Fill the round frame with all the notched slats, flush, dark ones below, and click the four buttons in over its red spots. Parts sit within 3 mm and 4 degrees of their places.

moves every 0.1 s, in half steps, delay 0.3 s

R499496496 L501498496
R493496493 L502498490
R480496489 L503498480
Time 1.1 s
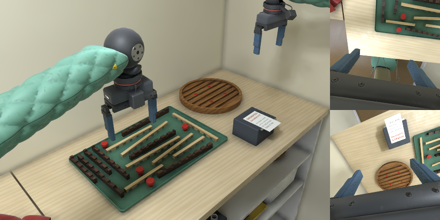C533 R587614519500600500419500441110e702578467 L476622415500600500581500559110e407584310

R455496481 L509498459
R426496468 L515498434
R399494457e417458527 L519496410e491506446
R382494451e400450528 L521496398e492504436
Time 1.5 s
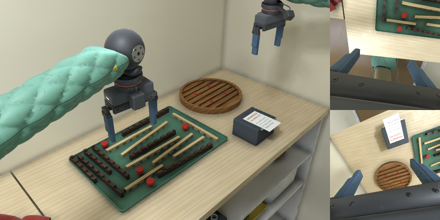C533 R585614518500600500419500441110e701577467 L476622413500600500581500559110e406584309

R373494447e390450529 L522496400e494506438
R374496449e386460528 L520498414e494508450
R376498452e382464526 L516498438e496508465
R376498452e377466521 L513498459e497506479
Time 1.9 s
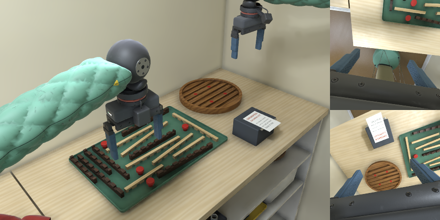C533 R564614510500600500419500441110e687569472 L480622395500600500581500559110e405585297

R374498449e374470516 L507498479
R374496449e372474512 L504498490
R373494447e367476507
R373494447e366480503
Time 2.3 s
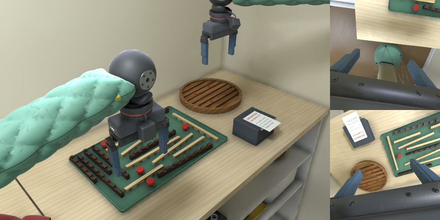C533 R538614500501600500419500441110e665561476 L483622384500600500581500559110e404585288

R376496450e366486499
R376496450e365492494
R390496456e378498492
R407498461e392502491
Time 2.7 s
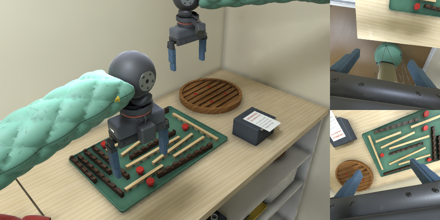C533 R511614490501600500419500441110e641554476 L483623383500600500581500559110e404586287

R433496473
R458498481502500502500
R481496491
hold
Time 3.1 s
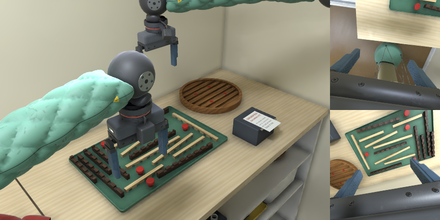C533 R489614481501600500419500441110e618552474 L482623383500600500581500559110e404585287

hold
hold
hold
hold
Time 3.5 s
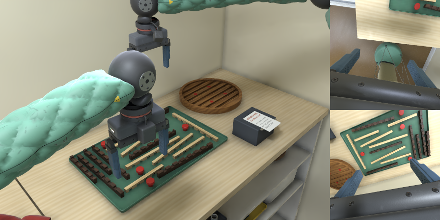C533 R485614479500600500419500441110e612551473 L483622383500600500581500559110e404585287

hold
R506494499 L506494499
hold
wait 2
R504498501
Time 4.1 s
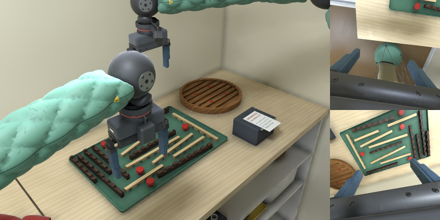C533 R485613479500600500419500441110e613551473 L483622383500600500581500559110e404585287

R502500498500500500460
R499506494500500500460
R490516486500498500460
R476536474500498500460
R462556461500496500460e441526501
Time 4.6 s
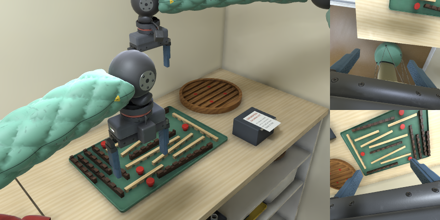C533 R485613480500600500419500441107e612551473 L483622383500600500581500559110e404585287

R449574449500494500477e427530498
R441586440500494500500e417538499
R439588438500494500500e413544498
R440592436500494500500e410550496
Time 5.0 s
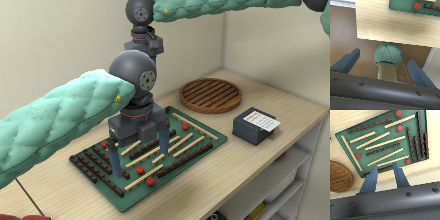C533 R479623474500600500421500439023e603555473 L483622383500600500581500559110e404585287

R439592438500494502500e408552491
R439588439500494502500e409552487
R439592438500494502500e404556482
R439590438500494502500
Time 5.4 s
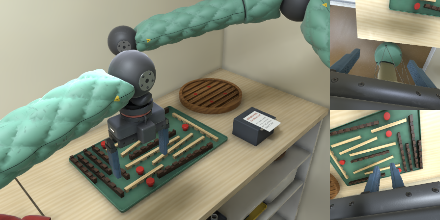C533 R466642461501600500423501436023e588562472 L483622383500600500581500559110e404585288

R441592440500494502500
R444588444
R458582457500496500500
R474570472e444550483
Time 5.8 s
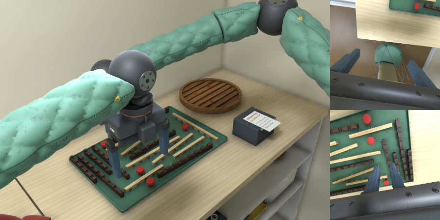C533 R454659450501600500426501433023e575569469 L483622383500600500581500559110e404585288

R490548486e465538490
R499528494
R504514499
hold
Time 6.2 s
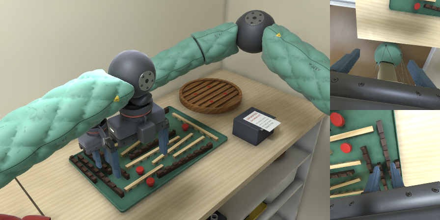C533 R444676441501600500428501431023e562579465 L483622383500600500581500559110e404585288

hold
hold
R500508498
R500522498
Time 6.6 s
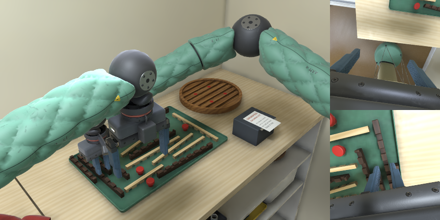C533 R444681440501600500428501431023e561581465 L483622383500600500581500559110e404585288

R502536498500500502500
R502536498
R504528499
R502516498 L504496499
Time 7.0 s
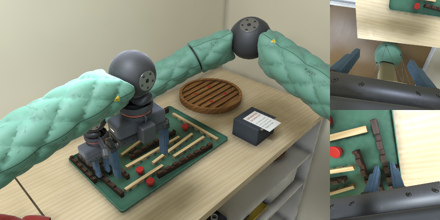C533 R444684440501600500428500431023e560583465 L483622383500600500581500559110e404585288

hold
hold
R504496501
R504498501500500500477
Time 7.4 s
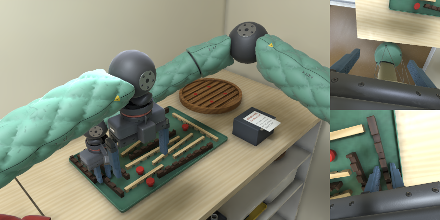C533 R444690440500600500428500431023e559586466 L483622383500600500581500559110e404585288

hold
hold
hold
hold
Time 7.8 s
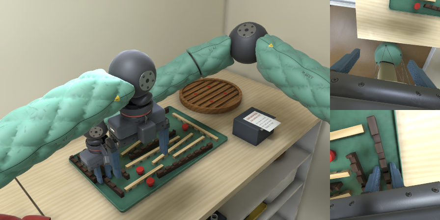C533 R444690440500600500428500431011e559586466 L483622383500600500581500559110e404585288

hold
R502484498
R504468501
R509440508500502500500e505478497
R519424519500508500500
R542432551500518500500
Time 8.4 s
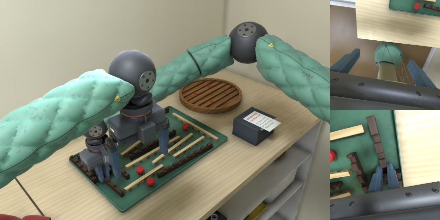C533 R444688440500600500428500431012e559586466 L483622383500600500581500559110e404585288

R566458584500530500500
R580478604500536500500e573494538
R584490607500538500500e572494534
R582498604500538500500e568504533
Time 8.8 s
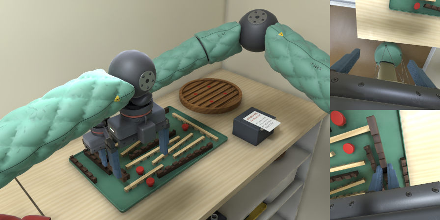C533 R449676447500600500422500437012e566578468 L483622382500600500581500559110e404585288

R581496600500538500500e566506531
R582496604500538500500e566508529
R583496602500538500500e563512526
R583498602500538500500e561514524
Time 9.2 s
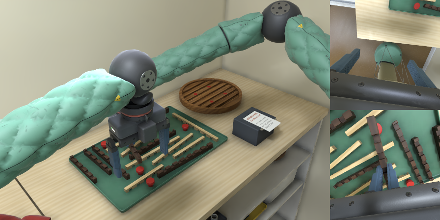C533 R466675469500600500408500461012e583575475 L483622383500600500581500559110e404585288

R582496604500538500500e560510520
R580496604500536500500
R581496602502536500500
R582498604502538498500
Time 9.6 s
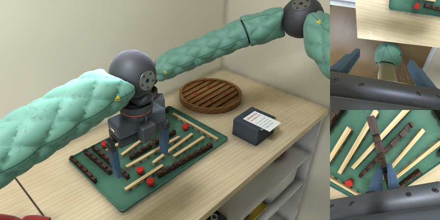C533 R482675490500600499401500487012e600574481 L483622383500600500581500559110e404585287

R583496602500538498500e555546523
R584496607500538500500
R586500607500538500500
R582498604500538500500
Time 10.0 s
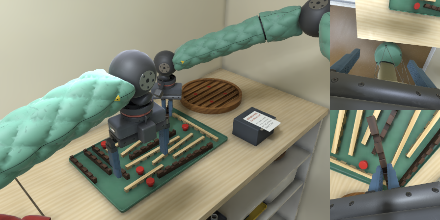C533 R498674512500600500401500514012e614575484 L483622383500600500581500559110e404585287

R581498602500538500500
R582496604502540500500e532546513
R581496602502538500500
R582498604502538500500
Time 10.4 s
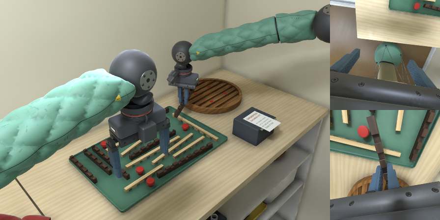C533 R515675534500600499408500540012e627582488 L483622383500600500581500559110e404585287

R579502600500536500500
R564510581500530500500
R549520561502522498500
R527524531502512498500e477526506
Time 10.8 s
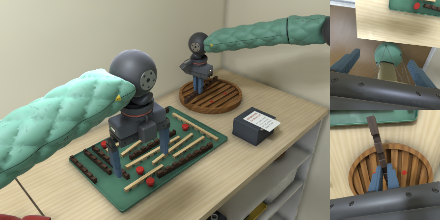C533 R531675555499600499422500563012e636588489 L483622383500600500581500559110e404585287

R511522510e475520504
R500512498e475518504
Re477514502
hold
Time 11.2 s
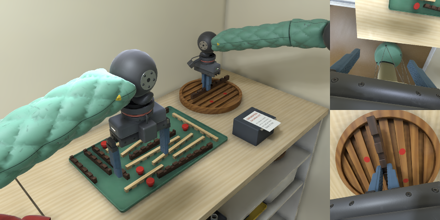C533 R540680566500600499432500573012e638592490 L483622383500600500581500559110e404585287

hold
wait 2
R499496496
hold
R499496496
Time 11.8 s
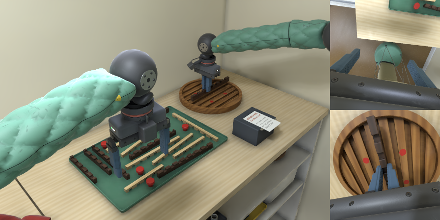C533 R540681566500600500432500573012e638593490 L483622383500600500581500559110e404585287

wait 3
R500498498
R500500498
R500504498
R502506498
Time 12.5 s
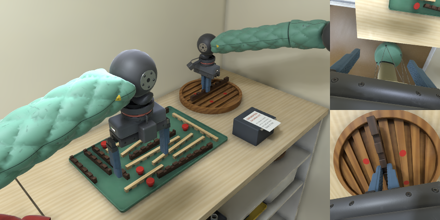C533 R539681566500600500432500573012e638593490 L483622383500600500581500559110e404585287

R502508498
R502506498
R500506498
R500506498
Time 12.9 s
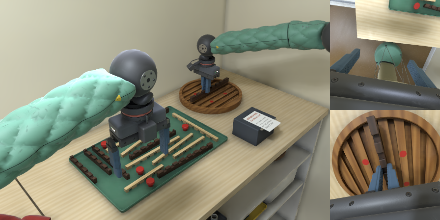C533 R539683566500600500432500573012e637594490 L483622383500600500581500559110e404585287

R500506498
R500506498
R500506498
R500506498
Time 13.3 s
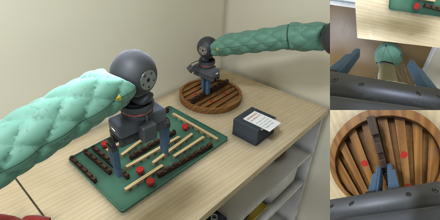C533 R539685566500600500432500573012e637595491 L483622383500600500581500559110e404585287

R502504498
R502502498
hold
R501498496
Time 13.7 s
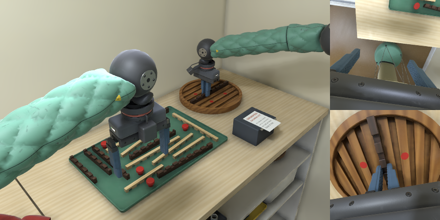C533 R539687566500600500432500573012e637596491 L483622383500600500581500559110e404585287

hold
hold
hold
R500496498500500500510
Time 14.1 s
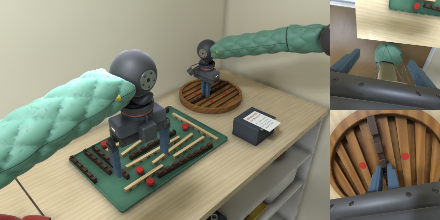C533 R539688566500600500432500573012e637596491 L483622383500600500581500559110e404585287

R500496498500500500508
hold
hold
R502490498
R502480498
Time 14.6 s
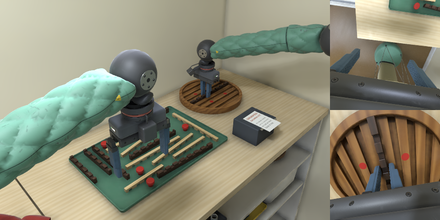C533 R539688566500600500432500573020e637596491 L483622383500600500581500559110e404585287

R491464491
R475448480
R447448463500500500504e452482496
R420464443e432484497
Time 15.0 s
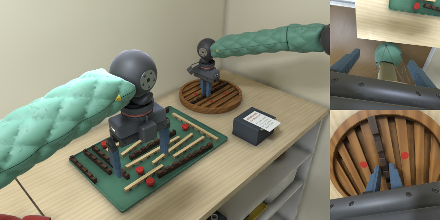C533 R539686566500600500432500573020e637595491 L483622383500600500581500559110e404585287

R400484429e417494497
R393492424e412502496
R396496427e412506494
R395496424e406510493
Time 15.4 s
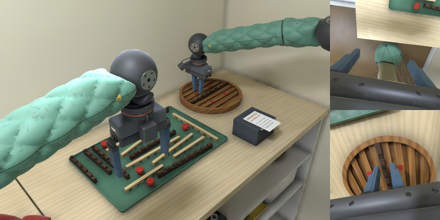C533 R527678557500600499432500573024e632590490 L483622383500600500581500559110e404585287

R396496427e405508489
R398498427
R398496429502500500500
R398498429
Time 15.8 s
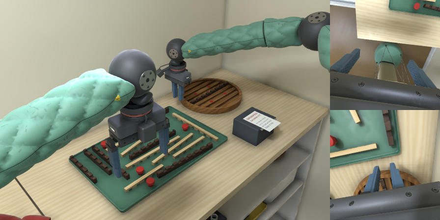C533 R505677543500600499432500573024e618588488 L483622383500600500581500559110e404585287

R407500434
R424502445e414520480
R449504463e434518483
R471508477
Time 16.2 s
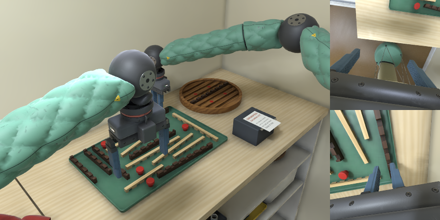C533 R481678526500600500432500573024e597588484 L483622383500600500581500559110e404585287

R491510491
hold
hold
hold
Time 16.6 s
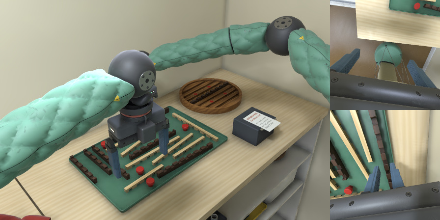C533 R474680521500600500432500573024e590589482 L483622383500600500581500559110e404585288

hold
hold
R506496501
hold
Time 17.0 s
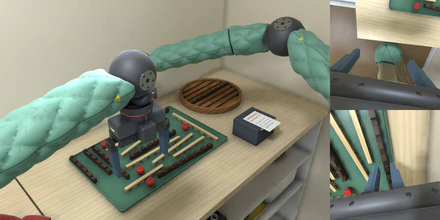C533 R473680521500600500432500573024e590589482 L483622383500600500581500559110e404585287

hold
hold
hold
R504512501
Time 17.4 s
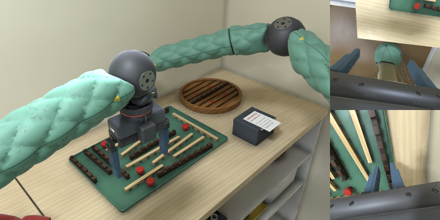C533 R474680521500600500432500573024e591589482 L483622383500600500581500559110e404585287

R506526501
R506538501
R504538501
R502530498
R502518498
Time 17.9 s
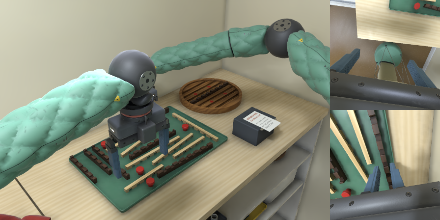C533 R474684522500600500432500573024e590590483 L483622383500600500581500559110e404585287

hold
hold
hold
R504498501500498500477
